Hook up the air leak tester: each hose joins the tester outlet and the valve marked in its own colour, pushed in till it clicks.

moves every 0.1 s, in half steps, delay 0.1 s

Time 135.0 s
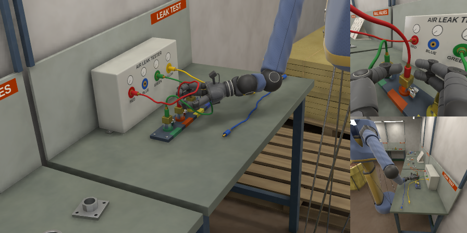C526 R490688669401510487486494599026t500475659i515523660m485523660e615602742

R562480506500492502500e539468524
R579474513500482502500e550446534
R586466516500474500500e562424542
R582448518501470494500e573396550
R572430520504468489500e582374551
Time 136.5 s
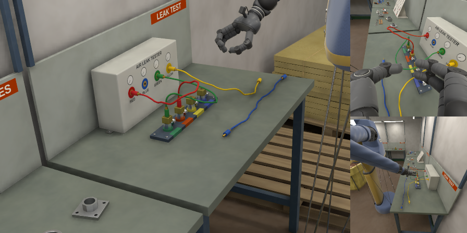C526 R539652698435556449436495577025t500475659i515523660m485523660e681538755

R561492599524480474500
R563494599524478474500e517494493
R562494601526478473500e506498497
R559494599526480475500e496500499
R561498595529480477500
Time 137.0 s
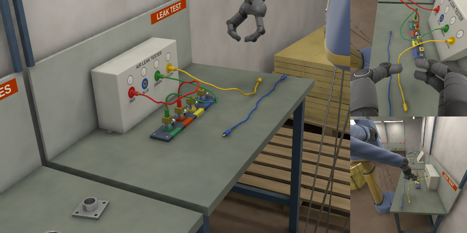C526 R557652725459579454422496563025t500475659i515523660m485523660e690533752

R555510586529478477500
R546530567529478477500
R534554547531478479500
R525572530531480481500
R522584523532480482500
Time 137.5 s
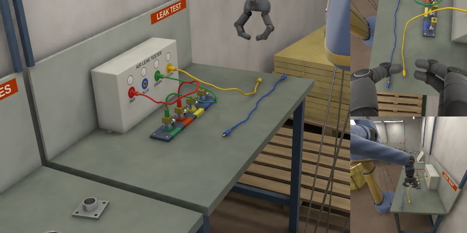C526 R570662744482594470411498546025t500475659i515523660m485523660e685534754

R519588519534480484500
R521590517534478486500
R519588515533480488500
R519586515533480488500
R516574513531482491500
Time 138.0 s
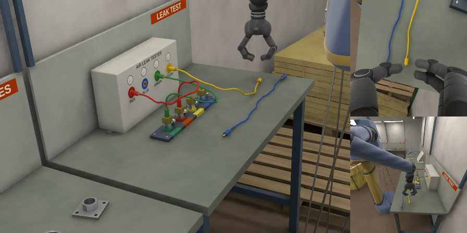C526 R576687750498600496404499528025t500475659i515523660m485523660e670540758

R514554510523486494500
R509534505514492498500
R504514501
R502500498504500501500
hold
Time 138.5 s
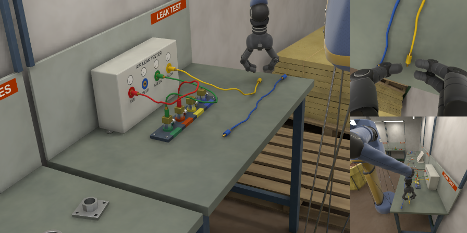C526 R578698753501600509402500520025t500475659i515523660m485523660e662546759

R500498498
hold
hold
hold
R500498498
hold
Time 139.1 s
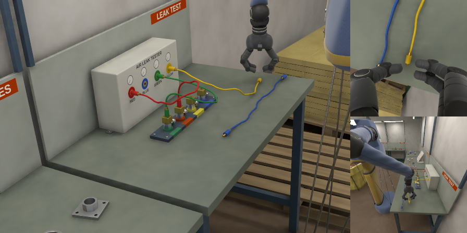C526 R578698753501599510402499520025t500475659i515523660m485523660e662546759

hold
R501510496500500498500e482502503
R503526493
R501540492
R502548487
R498540490
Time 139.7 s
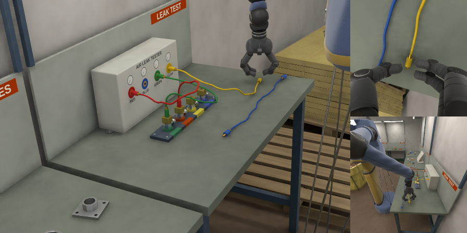C526 R578704752502599510402500520025t500475659i515523660m485523660e658547760

R501530494t500505500i500496500m500496500
R501518496t500506500i500495500m500495500
R502508498i500495500m500495500
R502502498t500504500i500496501m500495500
Ri500496501m500495500
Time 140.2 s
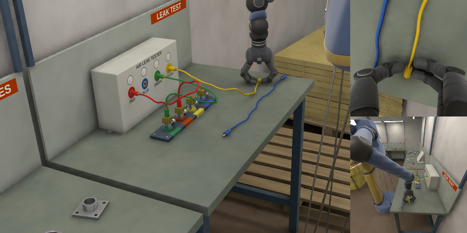C526 R578712751502599510402500520016t500480659i515519659m485519660e654551760

Rt500503500i500496501m500495500
R504498497t500498500i500496501m500499500
Ri500496501m500501500
Ri500496500
Ri500496501
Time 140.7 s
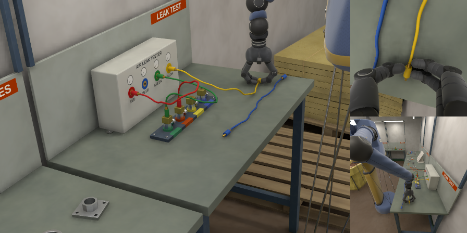C526 R577712751502600510402500520012t500480659i515515659m485516660e654551760

Ri500496501
Rt500503499i500499500m500498499
Rt500509496i500496498m500494497
Rt500513493i500493496m500490495
R502496498t500513493i500491496m500490495
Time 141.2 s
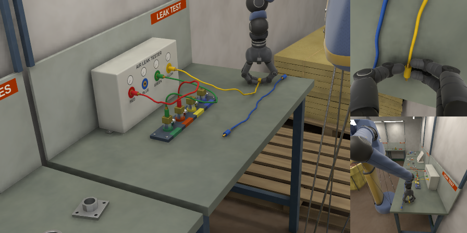C526 R577712751502600510402500520010t500481659i515513659m485515660e654551760

R502494498
R500494498i500491496
R500494498t500512493m500490495
R500490498i500490495
R499480496498500500500
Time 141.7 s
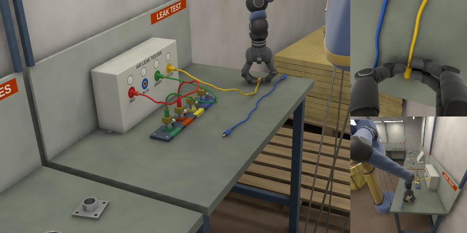C526 R577711751502599510402500520008t500483658i515512659m485514659e654551760

R495458493488500502500
R488436488477500506500
R481414485465504510500
R475400482455510512500
R472392478454520514500
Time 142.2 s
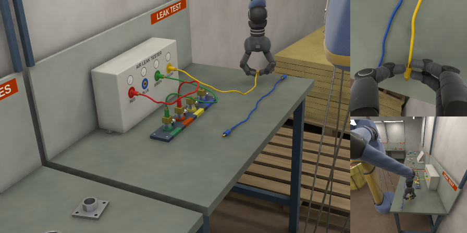C526 R575699749498600495402499521007t500483658i515512659m485514659e662545759

R472390478458530515500
R472390476462538517500
R471394472465542518500
R461408462465544522500
R453430451468544524500e558486482
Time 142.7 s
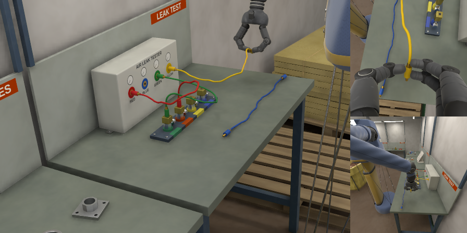C526 R566670743477590464412497548007t500483658i515512659m485514659e679536756

R441460437470544527500e544496484
R428480425471544531500e525504490
R425490417473544533500
R424494413478544536500
R429496415482544536500
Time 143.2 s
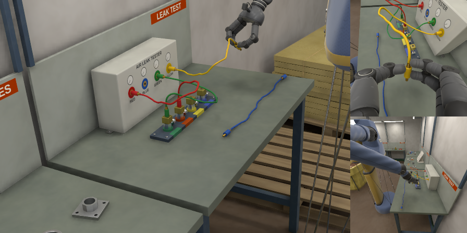C526 R548660726441570458439496579007t500483658i515512659m485514659e688534753

R431494418486542535500
R434494422488540535500
R437496426492538534500
R442498431494536534500
R449498436495532529500
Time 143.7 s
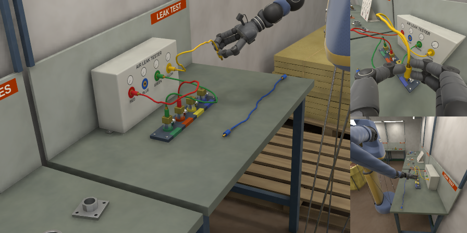C526 R528658706412543478473493596007t500483658i515512659m485514659e673543757

R454498443498530527500e377594505
R454502443500528526500
R454512447500526524500
R457526450502524522500
R461544462501520518500e400620460
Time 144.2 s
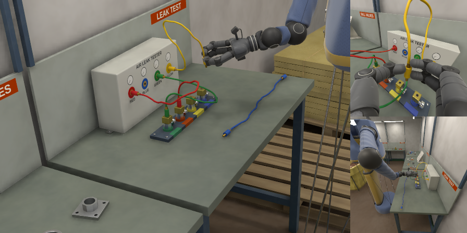C526 R514659692402521501499493600007t500483658i515512659m485514659e641568758

R470568477500514510500e420600459
R472576489501508506500e454578465
R467570497e487566470
R468548501e507546479
R474526500e508526488
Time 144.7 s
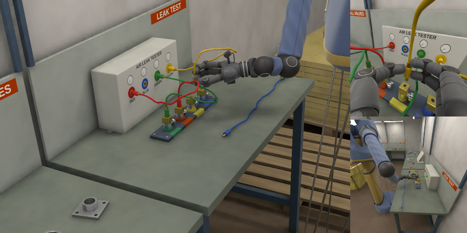C526 R504675688401512511510492599007t500483658i515512659m485514659e625593748

R484510499e505512495
hold
hold
hold
hold
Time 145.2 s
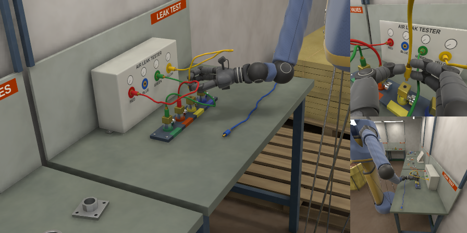C526 R500679688401512512511492599007t500483658i515512659m485514659e626597746

hold
hold
hold
hold
R503506495
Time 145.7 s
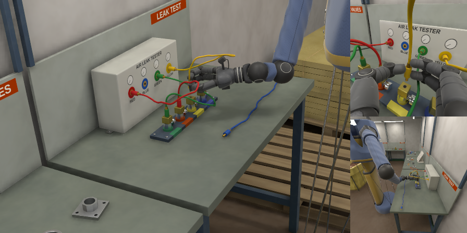C526 R500679688401512511511492599007t500483658i515512659m485514659e626597746

R503516495498500502500
R503522495
R503520495498500502500
R499518496498500502500
R495516497
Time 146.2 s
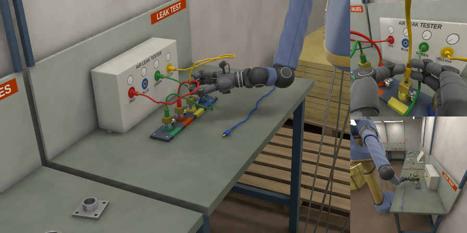C526 R500684688401511511511494599007t500483658i515512659m485514659e625601745

R498512498
R502508498
R503504495
hold
hold
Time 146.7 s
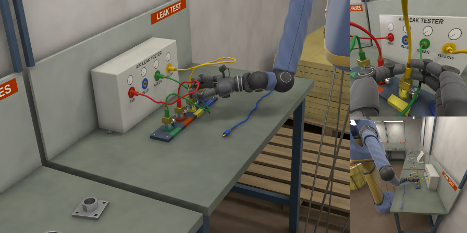C526 R500687688401510511511494599007t500483658i515512659m485514659e624603743

hold
R501508496e491504497
R501518496
R501526496
R503528495e508522486
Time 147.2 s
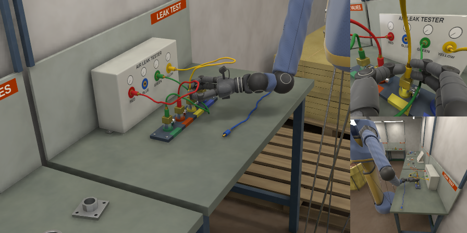C526 R500689688401510511511494599007t500483658i515512659m485514659e623604743

hold
hold
R503508495e516508499
R503494495
R501492496
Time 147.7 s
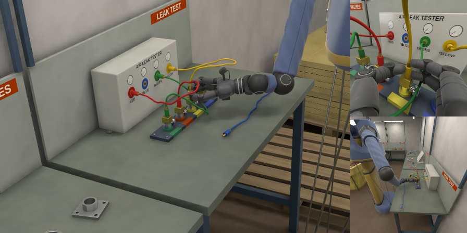C526 R500689688401510511511494599007t500483658i515512659m485514659e626605742

hold
hold
hold
hold
R501492496
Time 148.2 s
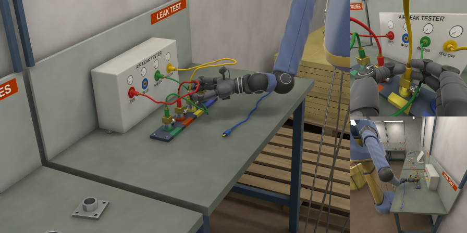C526 R500689688401511511511494599007t500483658i515512659m485514659e627605742

hold
R502490498
hold
hold
hold
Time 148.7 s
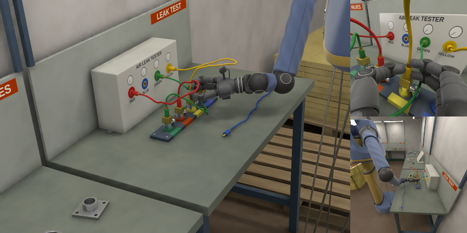C526 R500689688401510511511494599007t500483658i515512659m485514659e627605742

R501496496i500491496
Rt500508495i500495497m500494497
R504496497t500499499i500504500m500502500
Rt500493501i500510501m500508501
Rt500492501i500511501m500508501
R502498498t500493501m500508501
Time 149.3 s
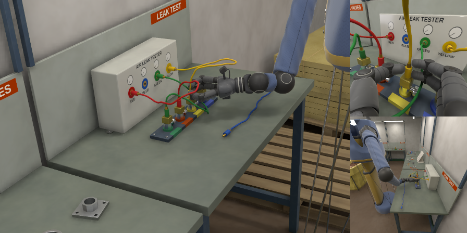C526 R500688688401510511511494599016t500479658i515518660m485519660e627605742

R504498497t500497500i500504500m500506500
R504496497i500501500m500502500
Rt500501500m500499500
R502496498m500498500
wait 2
R502498498506500499500
